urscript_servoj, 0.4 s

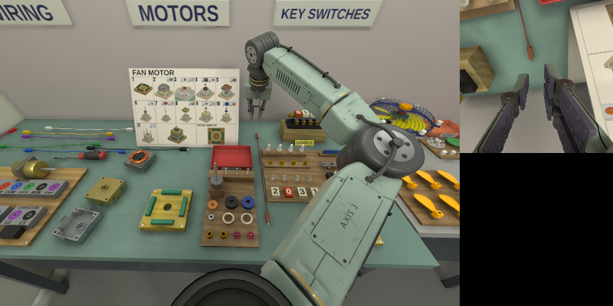R joints 51 103 -76 84 89 -92 45, 846 -83 140, 30 -5 -95, 18 98 0, 19. Torso joints 619. Base. Camera 239 2 504, 73 2 -69, 2 -100 0
servoj([0.8887, 1.7962, -1.3316, 1.4734, 1.5542, -1.6071, 0.7824])
rq_move(214)
set_torso([0.619])
set_base([0.000, 0.000, 0.0000])

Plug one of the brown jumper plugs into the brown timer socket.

servoj([1.0022, 1.6349, -1.3737, 1.6280, 1.3682, -1.3840, 0.6434])
